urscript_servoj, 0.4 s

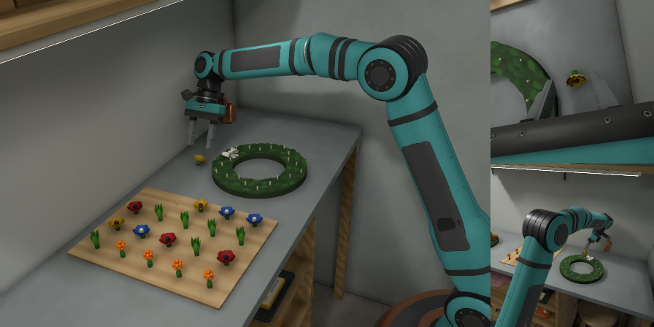R joints 3 25 80 26 82 71, 875 54 70, -8 44 -89, 98 18 0, 52. Camera 35 915 692, 53 -68 -51, -80 -60 -4
servoj([0.0534, 0.4300, 1.4009, 0.4577, 1.4395, 1.2456])
rq_move(134)

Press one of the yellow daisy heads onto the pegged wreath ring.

servoj([0.0512, 0.4464, 1.4080, 0.4557, 1.4395, 1.1803])
rq_move(138)
